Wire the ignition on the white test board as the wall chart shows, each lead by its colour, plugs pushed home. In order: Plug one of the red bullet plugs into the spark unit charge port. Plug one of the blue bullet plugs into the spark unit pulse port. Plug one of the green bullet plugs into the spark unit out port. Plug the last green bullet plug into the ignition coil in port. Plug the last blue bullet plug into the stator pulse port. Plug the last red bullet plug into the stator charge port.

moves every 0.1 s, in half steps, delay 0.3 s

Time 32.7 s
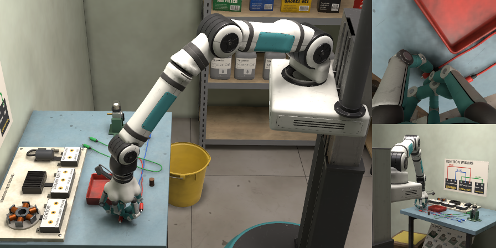C535 R456786536492600500600508496019t500483632i484504619m510514633r490514633l520508592e526655575

hold
Ri495502490
Ri495502490
Ri495502490
Rt500508505i494502489m496495500r504495500
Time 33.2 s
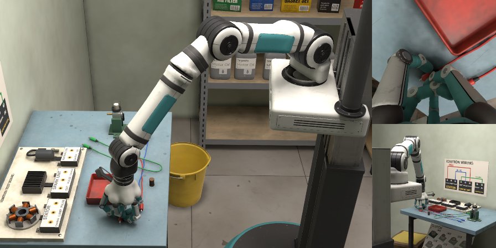C535 R456787536492600500600508496018t500483632i484504616m510514632r490514632l520508591e526655575

Rt500512501
Rt500517491m496495501r504495501
Rt500518487m496495500r503495500
Rt500518487i494503489m495491492r506491492
Rt500518487m495490491
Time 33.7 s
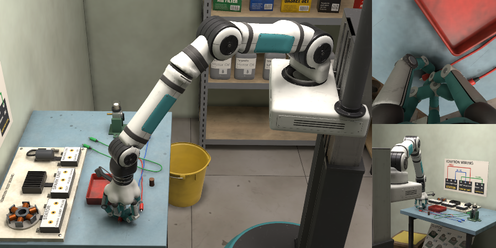C535 R456787536491600500600509496009t500490635i484504615m507511633r492512634l520508590e526655575

Rt500518487r506490491
Rm496490492
Rt500518486
Rr505488491
hold
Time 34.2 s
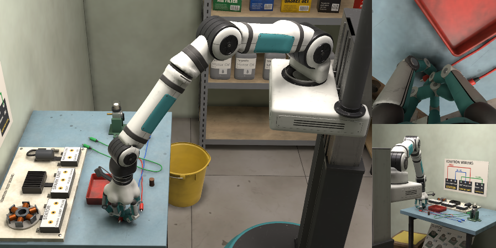C535 R456787536491600500600509496008t500494634i484505615m506513634r492514634l520508590e526655575

hold
R506498502
R508490502
R506484502
R502476502
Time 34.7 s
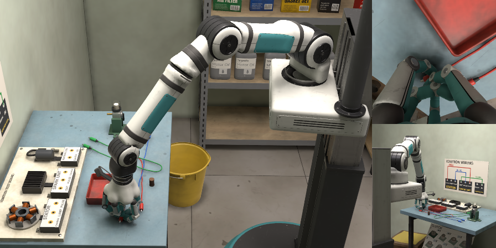C535 R456787536491600500600509496009t500495634i484505615m506513634r492515635l520508590e526655575

R502472502
R502470502
R502480502
hold
hold
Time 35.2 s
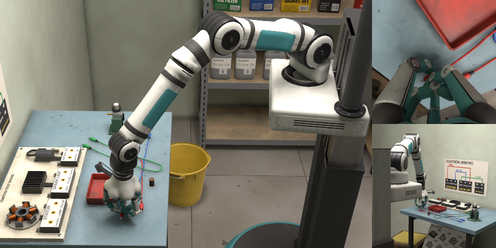C535 R456781536491600500600509496009t500495634i484505615m506514634r492515635l520508590e527650576

R502470502
R502438502500504502500
R502420502494518506500
R504418502490534510500
R502424504484548514500
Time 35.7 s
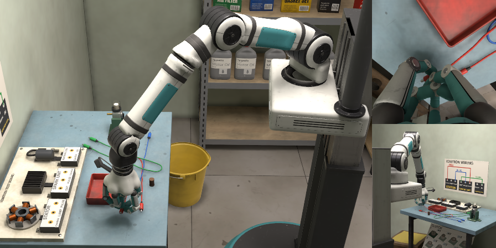C535 R456776536491600500600509496009t500496635i484505615m506514634r492516635l520508590e528648576

R502438504480554514500
R500448506478556514500
R496452506476556512500
R494456510474554510500
R490460512474554510500
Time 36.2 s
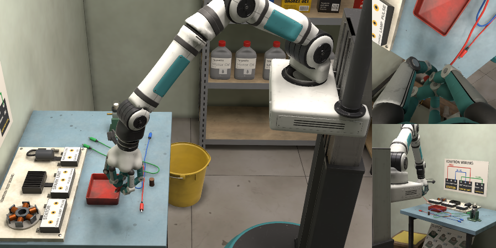C535 R456756537476597492585517451009t500496634i484505615m506514634r492516635l520508590e538628582

R488464514472554510500
R486470516470554508500
R482474518468552506500
R480478520466552506500
R478482520464552504500
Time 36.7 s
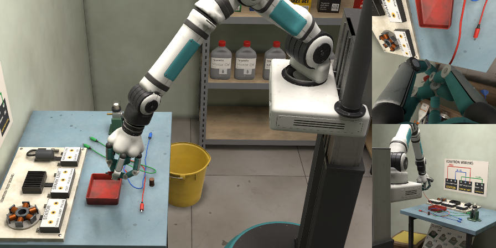C535 R452746539462591484552507415009t500496634i484505615m506514634r492516635l520508590e542621586

R478486522464550502500
R476490522462548502500
R476492522460548502500
R476496522460548500500
R476498522460546498500
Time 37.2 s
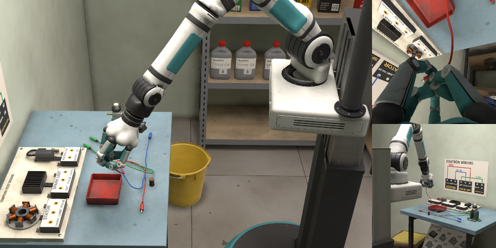C535 R445741544448582476501473404009t500496634i484505615m506514634r492516635l520508590e543618591

R476500524458544498500
R476502524454542498500
R476502522454542496500
R476502522454542494500
R476504522452540494500
